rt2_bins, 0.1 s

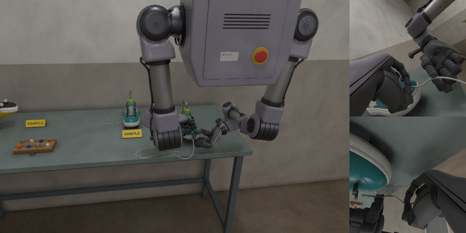R 287 24 877, 1 98 17, -35 16 -92, 0, tips 16 40 109, 21 51 110, 5 45 65, -12 42 57, -28 39 52. L 352 21 872, 11 -54 -83, -36 76 -54, 0, tips 16 -41 108, 21 -52 109, 5 -45 64, -12 -42 57, -28 -40 52. Base. Camera -737 297 1496, 89 -16 -43, -17 -99 3

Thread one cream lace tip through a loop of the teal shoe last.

0 130 128 128 128 128 128 255 128 128 128 128 128 128 128 128 128 128 128 128 128 128 128 130 128 128 128 127 127 255 128 128 128 128 128 128 128 128 128 128 128 128 128 128 128 128 128 128
